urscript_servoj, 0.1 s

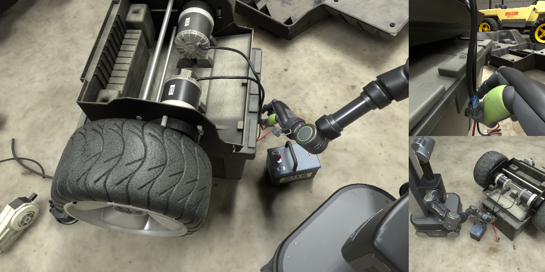R joints 103 50 43 121 7 67 -8, 530 -117 233, 59 38 -71, 65 -75 13, 8, tips 17 33 113, 19 64 112, 7 51 61, -12 48 55, -26 45 51. Torso joints 136. Camera 172 295 1119, 42 -23 -88, -63 -77 -10
servoj([1.7894, 0.8781, 0.7454, 2.1124, 0.1154, 1.1677, -0.1402])
rq_move(230)
set_thumb([0.017, 0.033, 0.113])
set_index([0.019, 0.064, 0.112])
set_middle([0.007, 0.051, 0.061])
set_ring([-0.012, 0.048, 0.055])
set_little([-0.026, 0.045, 0.051])
set_torso([0.136])

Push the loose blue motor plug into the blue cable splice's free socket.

servoj([1.7342, 0.8980, 0.7417, 2.1066, -0.0296, 1.1732, -0.0156])
rq_move(255)
set_thumb([0.021, 0.057, 0.103])
set_index([0.021, 0.049, 0.108])
set_ring([-0.012, 0.047, 0.055])
